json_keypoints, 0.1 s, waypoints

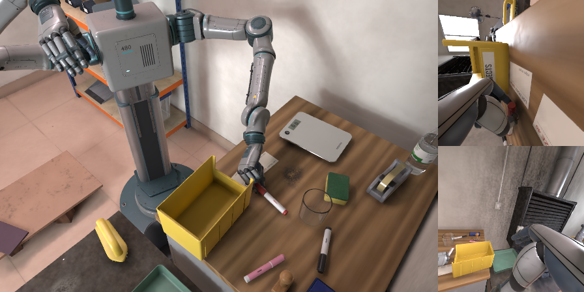R 424 -181 1318, 35 37 -86, 92 -30 24, 93, tips 15 -10 122, 21 103 119, 4 105 123, -13 105 119, -28 101 98. L 698 176 910, 72 20 -67, -26 97 1, 0, tips 14 -38 121, 16 -64 122, 6 -33 78, -8 -28 68, -16 -30 59. Camera 1156 -205 1734, -60 31 -74, 45 89 1
{"right": {"points": [382.9, -225.9, 1421.6, 372.2, -164.7, 1304.4, 476.7, -198.1, 1331.9], "thumb": [14.8, -9.7, 122.0], "index": [21.3, 103.4, 119.1], "middle": [3.9, 105.1, 122.9], "ring": [-12.6, 105.4, 119.5], "little": [-28.4, 101.5, 98.4]}, "left": {"points": [612.3, 152.4, 990.6, 695.9, 185.8, 910.6, 701.0, 166.5, 910.4], "thumb": [13.9, -38.4, 120.5], "index": [16.4, -63.7, 122.5], "middle": [6.4, -32.8, 77.6], "ring": [-7.8, -28.3, 67.7], "little": [-16.4, -30.3, 58.8]}}

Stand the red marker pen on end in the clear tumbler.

{"right": {"points": [383.3, -225.6, 1421.6, 372.6, -164.4, 1304.4, 477.1, -197.8, 1332.0]}, "left": {"points": [617.4, 152.5, 1029.0, 701.2, 185.0, 948.9, 706.2, 165.6, 948.7], "thumb": [18.0, -51.4, 115.0], "index": [17.6, -49.2, 118.5], "middle": [7.5, -31.5, 72.3], "ring": [-7.8, -28.3, 63.7], "little": [-16.4, -31.3, 57.1]}}
